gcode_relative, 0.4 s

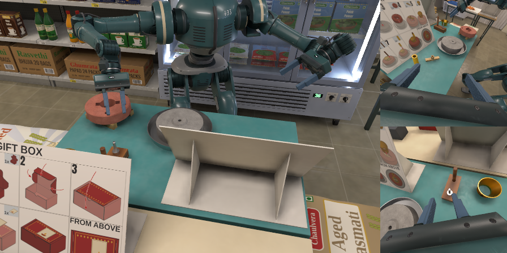R 504 -439 168, 66 0 -75, 6 -100 6, 40. L 504 181 214, 2 -85 -52, -100 0 -4, 110. Base. Camera 1326 -375 722, -77 17 -62, 22 98 0

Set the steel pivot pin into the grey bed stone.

T1 G91 G1 X25.4 Y-11.9 Z-38.0 A1.6 B1.0 C-11.6 S39.6
